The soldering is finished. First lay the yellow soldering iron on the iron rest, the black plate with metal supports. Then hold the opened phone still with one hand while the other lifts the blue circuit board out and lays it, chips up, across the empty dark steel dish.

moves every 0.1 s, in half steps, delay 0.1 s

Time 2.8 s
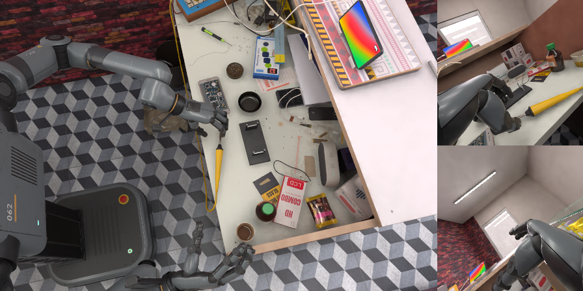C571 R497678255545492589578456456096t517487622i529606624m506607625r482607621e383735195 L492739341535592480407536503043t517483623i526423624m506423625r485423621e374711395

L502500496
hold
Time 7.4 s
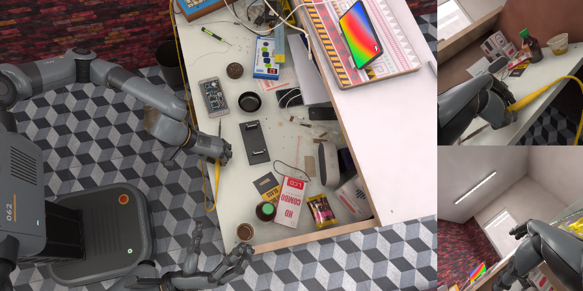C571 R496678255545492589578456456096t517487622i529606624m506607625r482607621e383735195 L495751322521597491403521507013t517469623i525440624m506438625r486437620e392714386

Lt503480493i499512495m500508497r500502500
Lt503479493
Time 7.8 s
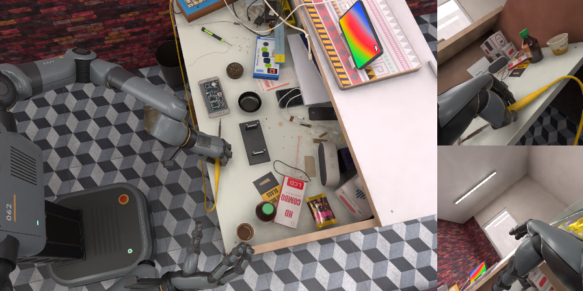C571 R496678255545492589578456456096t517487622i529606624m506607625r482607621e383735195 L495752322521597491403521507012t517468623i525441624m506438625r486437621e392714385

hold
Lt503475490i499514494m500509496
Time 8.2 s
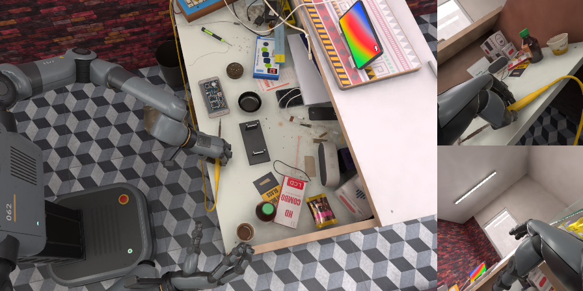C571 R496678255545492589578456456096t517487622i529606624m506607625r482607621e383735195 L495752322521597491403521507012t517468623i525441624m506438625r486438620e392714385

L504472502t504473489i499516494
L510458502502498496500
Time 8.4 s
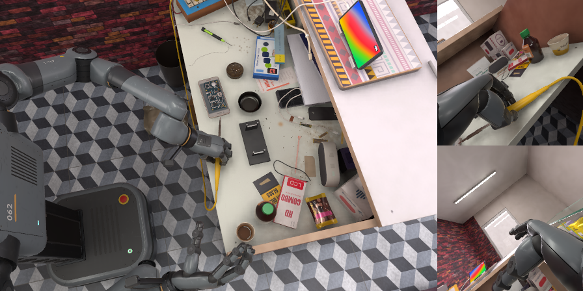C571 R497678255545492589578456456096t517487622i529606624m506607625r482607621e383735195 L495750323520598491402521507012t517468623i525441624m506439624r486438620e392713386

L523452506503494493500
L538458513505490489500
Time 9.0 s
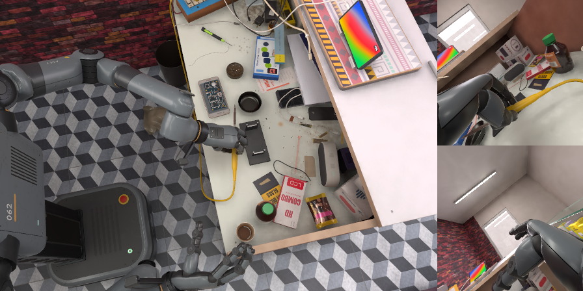C571 R496678255545492589578456456096t517487622i529606624m506607625r482607621e383735195 L509738328533594502406533498011t515468623i524442624m506439625r486437621e399711383

L560502519509490486500e560412517
L553508524506492492500e551418508
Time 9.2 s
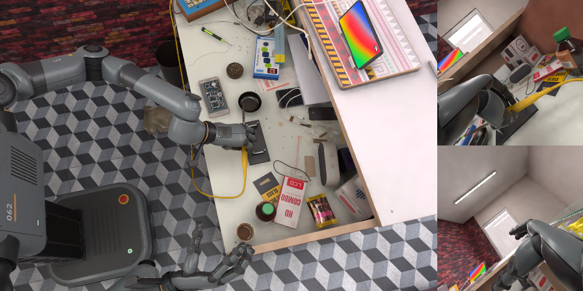C571 R496678255545492589578456456096t517487622i529606624m506607625r482607621e383735195 L517737330539592507408540495011t515468623i524443624m506439625r486437621e404706383

L542512519503494495500e537446497
L531510514e528464493
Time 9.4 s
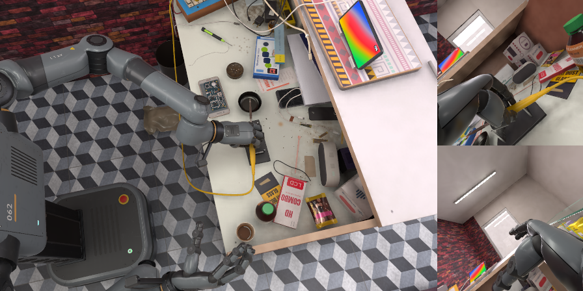C571 R497678255545492589578456456096t517487622i529606624m506607625r482607621e383735195 L522739332541591509409542493011t515468623i524443624m506439625r486437621e410697384

L518506508501498498500t507472489i499513495r500505498e516480494
hold
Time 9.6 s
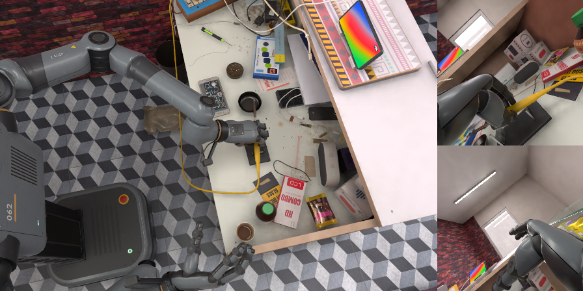C571 R497678255545492589578456456096t517487622i529606624m506607625r482607621e383735195 L525740334542590510410543492011t515468623i524443624m506439625r486437621e413693383

L500500500
hold
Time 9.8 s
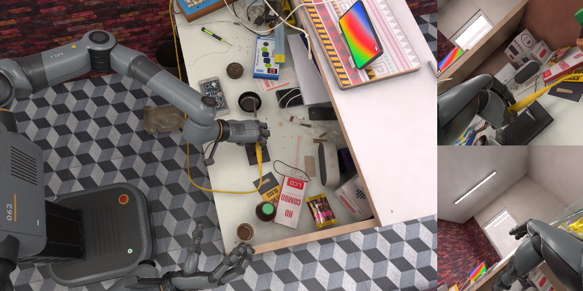C571 R497678255545492589578456456096t517487622i529606624m506607625r482607621e383735195 L526740334542590510410543492011t516468623i525442624m506439625r486438620e414692383

Li499514494r500502499
L500500500500498500500
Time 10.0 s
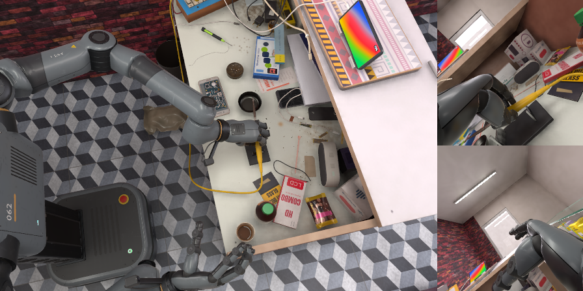C571 R496678255545492589578456456096t517487622i529606624m506607625r482607621e383735195 L526740334542590510410543492011t516468623i525442624m506439625r486439620e414692383

L500502500498496499500
L500506500496494498500e507488499
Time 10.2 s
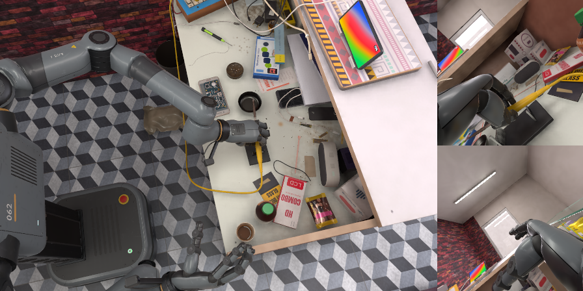C571 R497678255545492589578456456096t517487622i529606624m506607625r482607621e383735195 L526740334542590510410543491011t516468623i525442624m506439625r486438620e414692383

L499510502495494497500e511476501
L501510503e509480500
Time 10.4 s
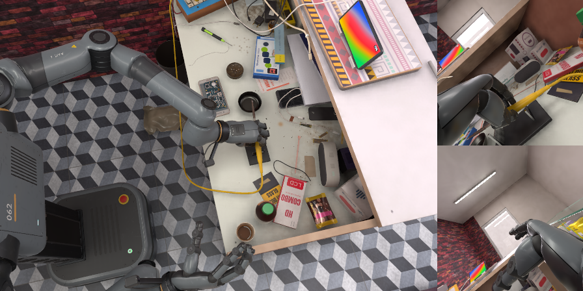C571 R496678255545492589578456456096t517487622i529606624m506607625r482607621e383735195 L526741334543590510411544489011t516468623i525442624m506439625r486438620e414691383

L500512500e507486499
L500512500499500502500e508488497
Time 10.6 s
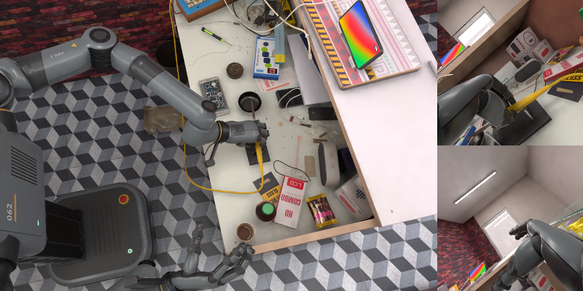C571 R497678255545492589578456456096t517487622i529606624m506607625r482607621e383735195 L526742334543590509411544488011t516468623i525442624m506439625r486438620e415689383

L500510500e505488498
L500510500e506488496
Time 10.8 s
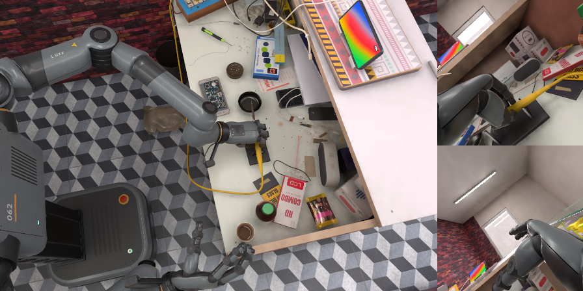C571 R497678255545492589578456456096t517487622i529606624m506607625r482607621e383735195 L526743334543590509411543488011t516468623i525442624m506439625r486438620e416687383

L500514500e509486495
R500500500 L500498500e497504501
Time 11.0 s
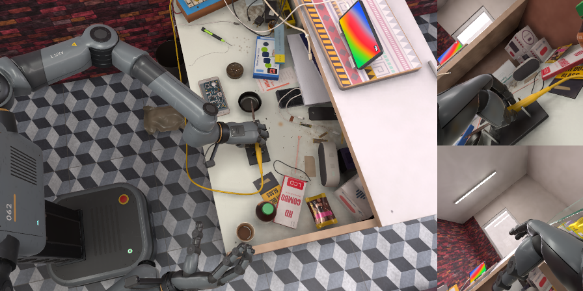C571 R496678255545492589578456456096t517487622i529606624m506607625r482607621e383735195 L526744334543590509411544488011t516468623i525442624m506439625r486438620e417686382

hold
hold
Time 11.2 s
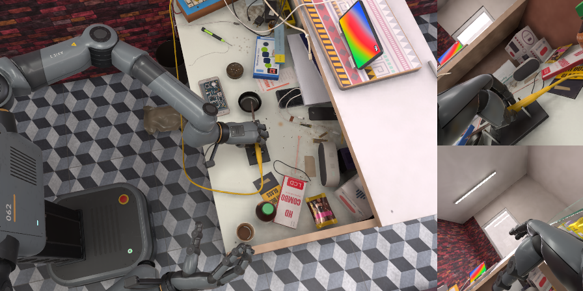C571 R496678255545492589578456456096t517487622i529606624m506607625r482607621e383735195 L526743334542590509411543488010t516468623i525442624m506439625r486438620e417686382

hold
hold
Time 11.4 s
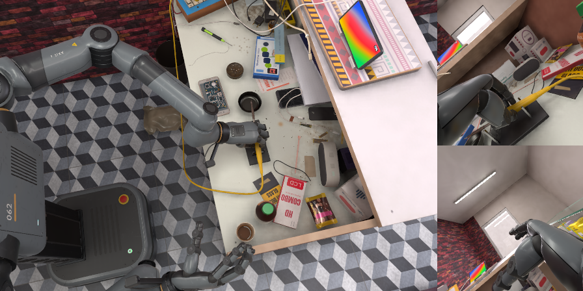C571 R497678255545492589578456456096t517487622i529606624m506607625r482607621e383734195 L526743334542590509411543488010t516468623i525442624m506439625r486438620e417686382

hold
hold
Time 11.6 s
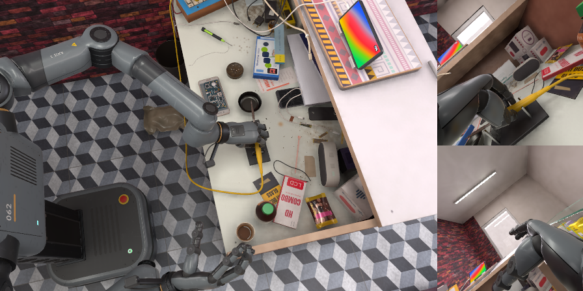C571 R496678255545492589578456456096t517487622i529606624m506607625r482607621e383734195 L526743334542590509411543488010t516468623i525442624m506439625r486438620e417686382

L499500502t503486496i499507498m500505498r500501500
Lt499500500i500501500m500501500r500501500
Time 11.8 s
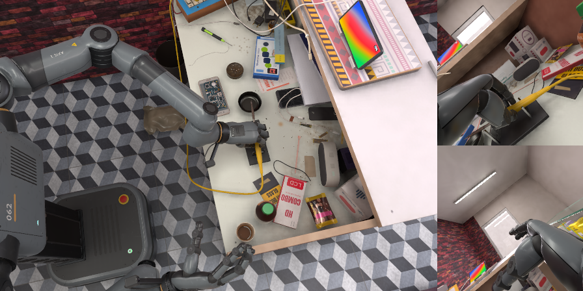C571 R496678255545492589578456456096t517487622i529606624m506607625r482607621e383734195 L526743334542590509411543488011t516468623i525442624m506439625r486438620e417686382

Lt500501500i500499500m500499500r500499500
Lt500501500i500498500m500498500r500498500
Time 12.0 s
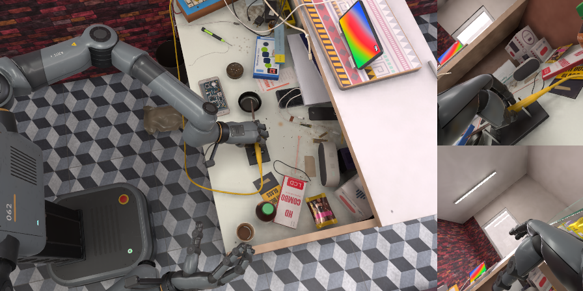C571 R496678255545492589578456456096t517487622i529606624m506607625r482607621e383734195 L526743334542590509411543488013t516469623i525441625m506439625r486438620e416686382

Lt501501500i500497500m500497500r500497500
Lt501502500i500497500m500497500r500497500
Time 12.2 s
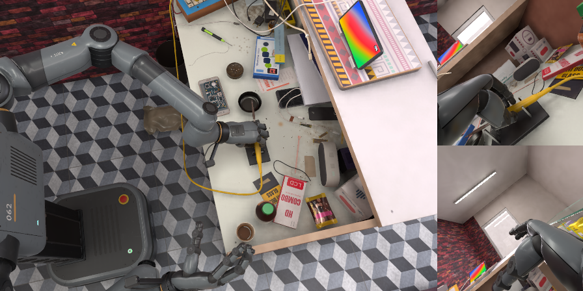C571 R496678255545492589578456456096t517487622i529606624m506607625r482607621e383734195 L526743334542590509411543488015t516470623i525440625m506437625r486436620e416686382

Lt501508500i501490500m500492499r499491500
Lt501515500i501486500m500488500r499488501
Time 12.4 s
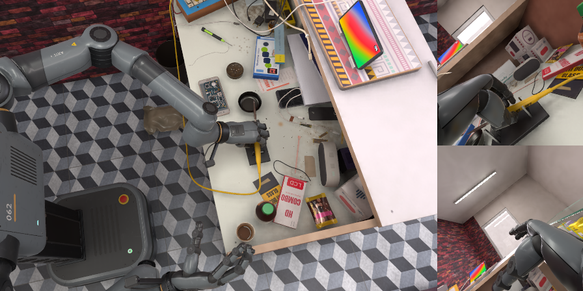C571 R496678255545492589578456456096t517487622i529606624m506607625r482607621e383734195 L526743334542590509411543487018t516471623i525438624m506435625r486434620e416686382

Li501487500m500489500r499488501
Lt500507500r499494501
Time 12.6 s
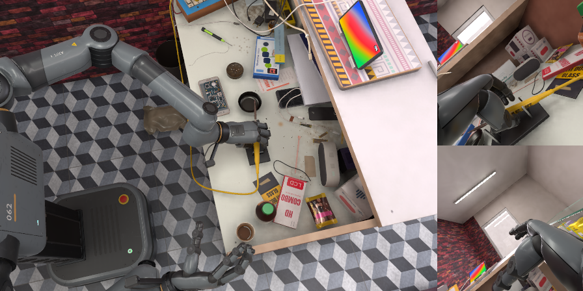C571 R497678255545492589578456456096t517487622i529606624m506607625r482607621e383734195 L526743334542590509411543487035t517480624i526429625m506427625r485426621e416686382

Lt500501500r500499500
hold
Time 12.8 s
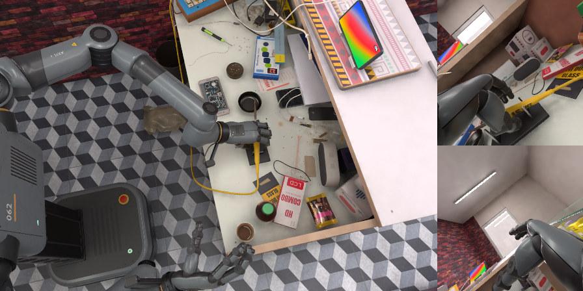C571 R496678255545492589578456456096t517487622i529606624m506607625r482607621e383734195 L526743334542590509411543487044t517484623i526424625m506424625r485422621e416686382

hold
hold
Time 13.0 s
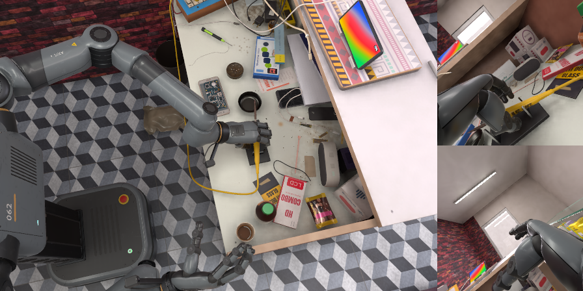C571 R496678255545492589578456456096t517487622i529606624m506607625r482607621e383734195 L526743334542590509411543487044t517484623i526424625m506423625r485423621e416686382

L500494500
L500484500
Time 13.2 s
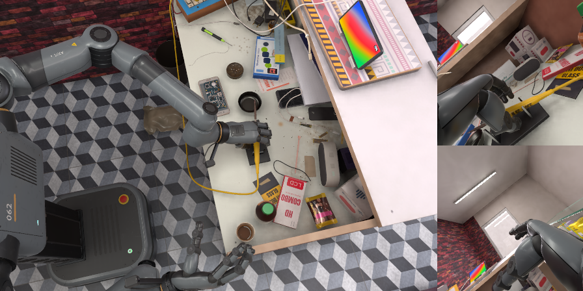C571 R496678255545492589578456456096t517487622i529606624m506607625r482607621e383734195 L526743334542590509411543487043t517483623i526424625m506423625r485423621e416686382

L499472502
L497464505
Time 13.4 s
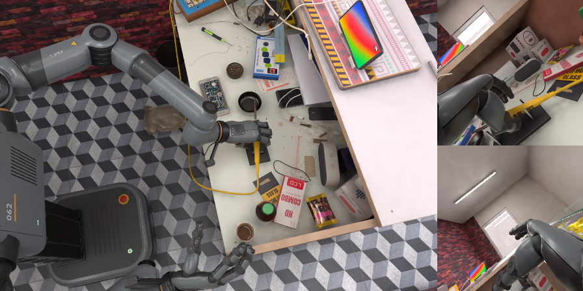C571 R497678255545492589578456456096t517487622i529606624m506607625r482607621e383734195 L526741334543590509411543487043t517483623i526424625m506423625r485423621e416686383

L493462510
L488462516
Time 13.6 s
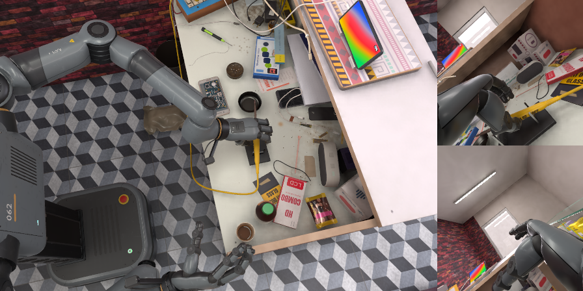C571 R497678255545492589578456456096t517487622i529606624m506607625r482607621e383734195 L525737335543590509411543488043t517483623i526424625m506423625r485423621e416684384

L488468521
L486478520
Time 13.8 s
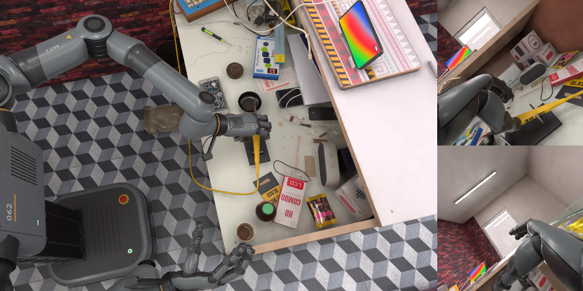C571 R497678255545492589578456456096t517487622i529606624m506607625r482607621e383734195 L524733337543590509411543487043t517483623i526424625m506423625r485423621e415681386

L489486515
hold
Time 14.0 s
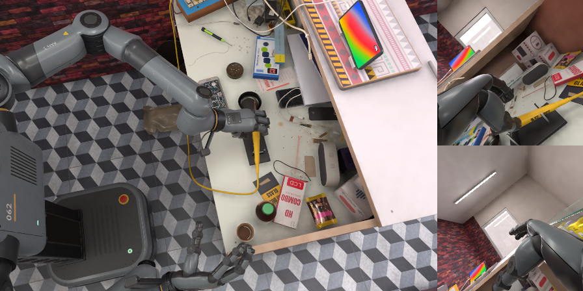C571 R496678255545492589578456456096t517487622i529606624m506607625r482607621e383734195 L523731339543590509411543487043t517483623i526424625m506423625r485423621e413680388

hold
hold
